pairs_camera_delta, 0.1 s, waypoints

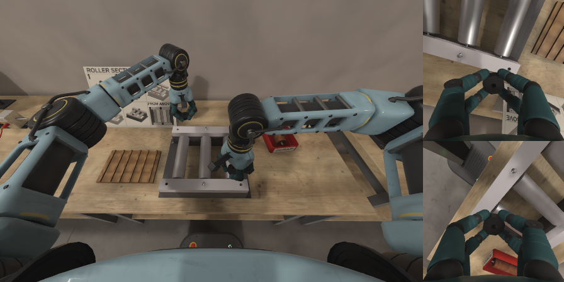R 69 88 444, 1 60 80, -62 -62 48, 13, tips 19 -14 130, 19 15 131, -19 15 131, -19 -15 131. L -112 -108 592, -1 61 79, -96 21 -18, 12, tips 19 14 130, 19 -14 130, -19 -15 130, -19 16 130. Base. Head 0 53. Camera 585, 0 -60 -80

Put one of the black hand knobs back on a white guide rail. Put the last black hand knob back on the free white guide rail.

R: position x=-53 y=+11 z=-5 rotation rx=-0.1 ry=-10.0 rz=-12.1 grip=-12 thumb thumb_x=+0 thumb_y=+12 thumb_z=-5 index index_x=+0 index_y=-18 index_z=-8 middle middle_x=+0 middle_y=-18 middle_z=-8 ring ring_x=+0 ring_y=+17 ring_z=-7 | L: position x=+49 y=+7 z=-2 rotation rx=+0.0 ry=-1.5 rz=-2.6 grip=-12 thumb thumb_x=+0 thumb_y=-11 thumb_z=-5 index index_x=+0 index_y=+17 index_z=-8 middle middle_x=+0 middle_y=+18 middle_z=-8 ring ring_x=+0 ring_y=-17 ring_z=-7 | base forward=+0 left=+0 turn_left=+0.0 | head pan=-0.4 tilt=-0.3
